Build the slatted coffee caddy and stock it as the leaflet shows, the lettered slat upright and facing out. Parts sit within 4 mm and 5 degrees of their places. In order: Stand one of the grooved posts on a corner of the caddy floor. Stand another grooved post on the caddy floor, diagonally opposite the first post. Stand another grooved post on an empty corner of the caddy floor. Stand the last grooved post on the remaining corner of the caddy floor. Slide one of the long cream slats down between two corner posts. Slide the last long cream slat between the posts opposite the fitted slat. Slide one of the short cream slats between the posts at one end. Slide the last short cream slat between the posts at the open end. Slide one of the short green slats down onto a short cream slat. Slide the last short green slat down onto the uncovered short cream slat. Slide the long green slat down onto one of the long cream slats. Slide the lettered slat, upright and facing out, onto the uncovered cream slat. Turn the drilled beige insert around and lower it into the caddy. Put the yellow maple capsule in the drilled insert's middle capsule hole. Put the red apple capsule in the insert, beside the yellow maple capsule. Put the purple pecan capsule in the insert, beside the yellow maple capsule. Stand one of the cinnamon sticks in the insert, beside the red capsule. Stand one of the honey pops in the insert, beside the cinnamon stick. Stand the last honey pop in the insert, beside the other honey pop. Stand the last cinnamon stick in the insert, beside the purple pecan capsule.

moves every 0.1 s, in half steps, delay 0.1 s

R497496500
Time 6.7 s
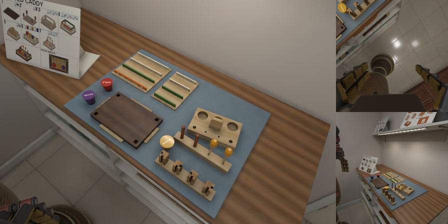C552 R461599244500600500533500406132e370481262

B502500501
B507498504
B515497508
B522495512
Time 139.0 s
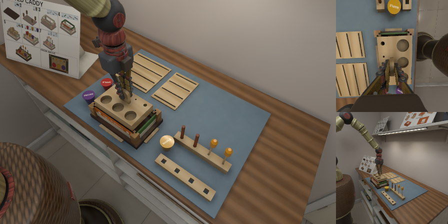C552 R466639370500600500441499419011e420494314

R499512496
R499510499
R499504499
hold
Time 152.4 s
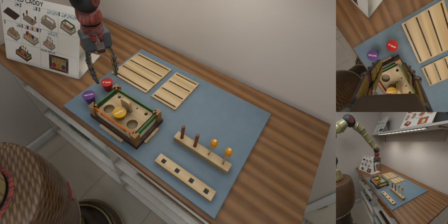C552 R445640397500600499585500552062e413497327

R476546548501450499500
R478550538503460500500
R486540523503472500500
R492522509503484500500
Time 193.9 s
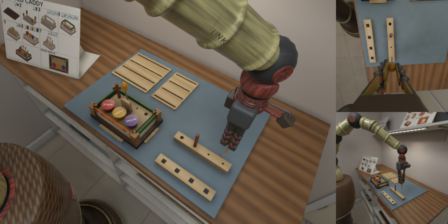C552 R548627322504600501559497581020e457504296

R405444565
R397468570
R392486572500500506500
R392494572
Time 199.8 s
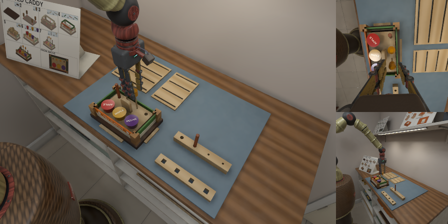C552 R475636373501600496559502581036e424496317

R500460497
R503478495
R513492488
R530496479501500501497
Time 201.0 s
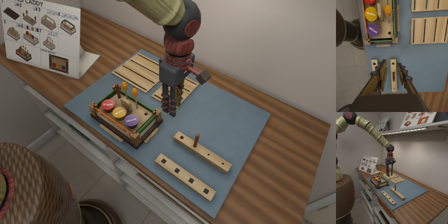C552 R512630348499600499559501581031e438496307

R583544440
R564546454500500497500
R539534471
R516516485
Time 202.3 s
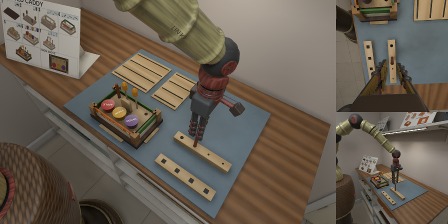C552 R530641336500600500559500581028e453506304

hold
R499506499
R499516499501500501500
R499532499
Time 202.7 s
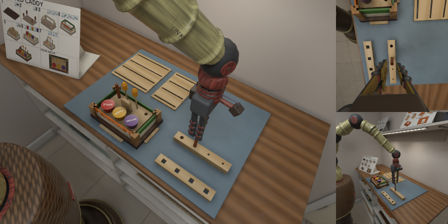C552 R530642336500600500559500581028e454506304

R500540497
R497536497
R499520499501500499472
R499506499
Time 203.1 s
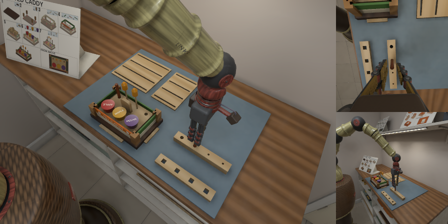C552 R530650336499600500559500581028e457510306

R497500497
hold
hold
hold
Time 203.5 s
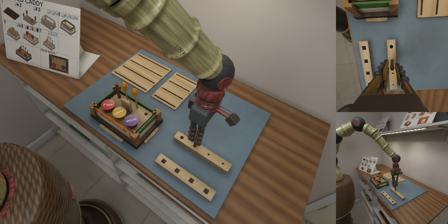C552 R530651336499600500559500581015e458510306

hold
hold
hold
hold
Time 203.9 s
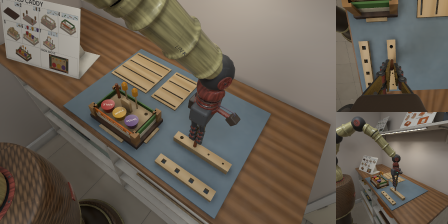C552 R530651336499600500559500581009e458510306

R499496499
R499490499
R499478499
R497452500
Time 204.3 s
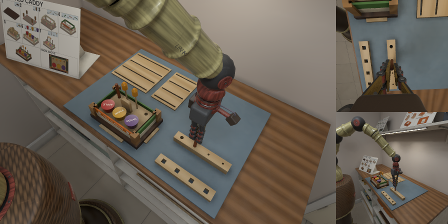C552 R530650336499600500559500581009e458510306

R493428501
R481416509
R465424518
R441446536
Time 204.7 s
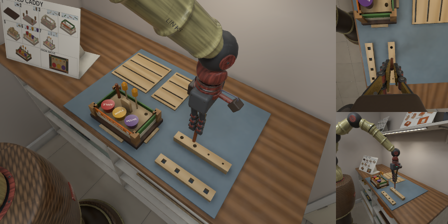C552 R527636337500600501559499581009e451503304

R419470553
R401488564
R392494569
R391498567
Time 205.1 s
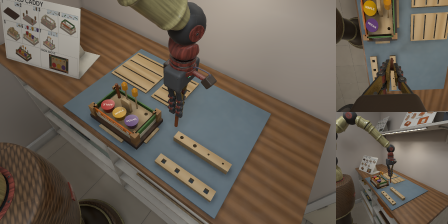C552 R510630350500600500559500581009e439497306

R396498563
R412498554
R431500543
R457512524500500503500
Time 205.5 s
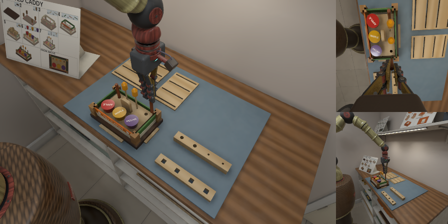C552 R489630363501600500559500581009e428493309

R480522510
R493524501
R499516499
R497508497
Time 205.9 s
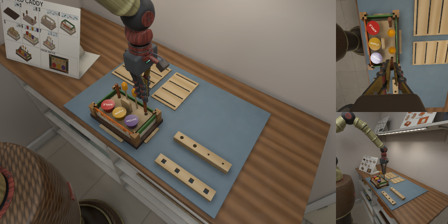C552 R485635366499600499559501581009e427495312

R497502497
hold
hold
hold
hold
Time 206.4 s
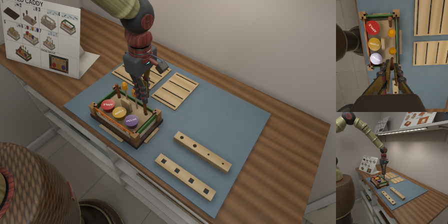C552 R484636366499600499559501581009e428495313

R502496496
hold
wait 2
R500504497
R500512497
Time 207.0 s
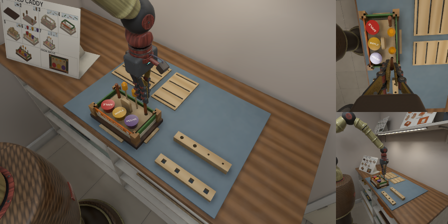C552 R485636366499600499559501581009e428495313

R500512497
R499508499501500499500
R497508497
R497508497
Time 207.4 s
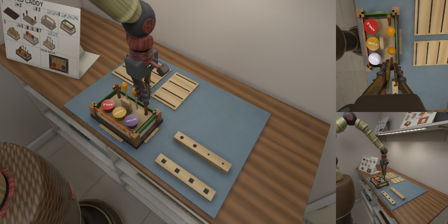C552 R485639366500600500559500581009e429496314

R500506497
R500500497
hold
hold
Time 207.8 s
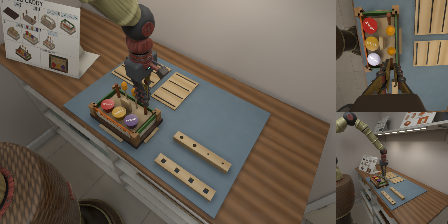C552 R485641366500600500559500581009e430497314

hold
R500504497
R500512497
R500516497
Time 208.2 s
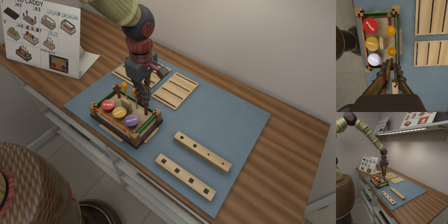C552 R485641366500600500559500581009e430497315

R499514499
R497508497
R499504496
hold
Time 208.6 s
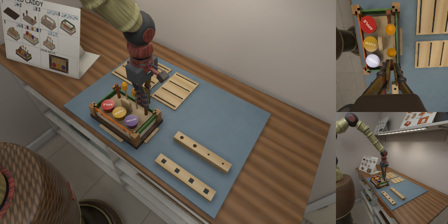C552 R485645366500600500559500581009e431499316

hold
hold
R499498499500500500515
hold
hold
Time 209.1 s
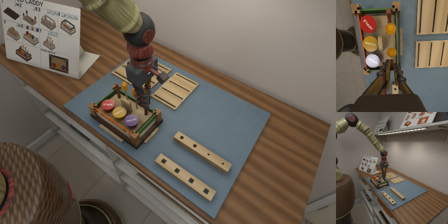C552 R485645366500600500559500581009e432499316

hold
hold
hold
R499492496
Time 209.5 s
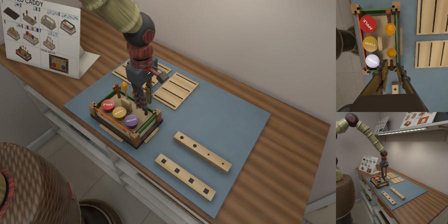C552 R485645366500600500559500581024e432499316

R499486496
R500468497
R500446497
R498424491500500500508
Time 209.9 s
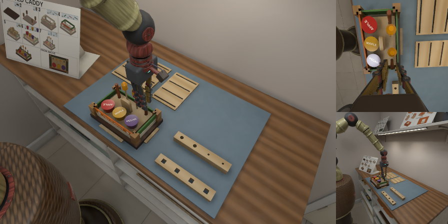C552 R485642366500600500559500581024e430498315

R494414478
R494410466500500500521
R491410454
R489414448499500501529
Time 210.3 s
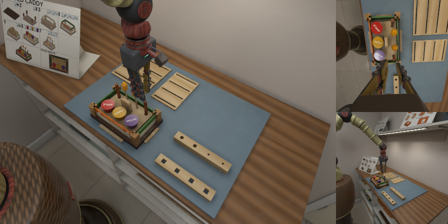C552 R484625362500600500559499581028e422490306

R489420448
R491438460499500501516
R494460476
R498482486
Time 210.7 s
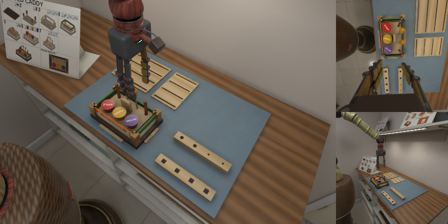C552 R482609352500600501559499581060e413484296

R499494493
hold
hold
hold
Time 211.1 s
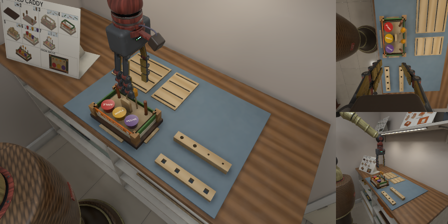C552 R482607351500600500559500581060e412483294

hold
hold
hold
hold
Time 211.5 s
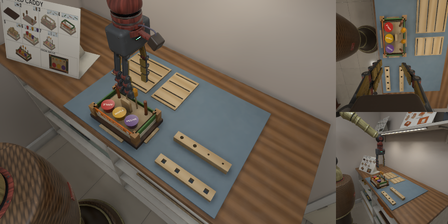C552 R482607351500600500559500581060e411483294

hold
hold
hold
hold
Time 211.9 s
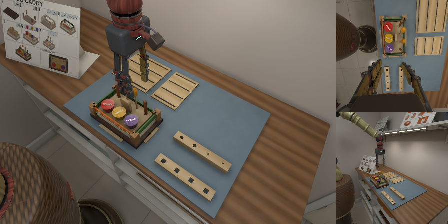C552 R482607351500600500559500581060e412483294

hold
hold
hold
hold
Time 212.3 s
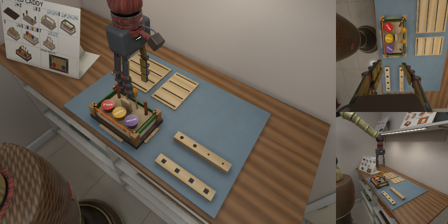C552 R482607351500600500559500581060e411483294

done
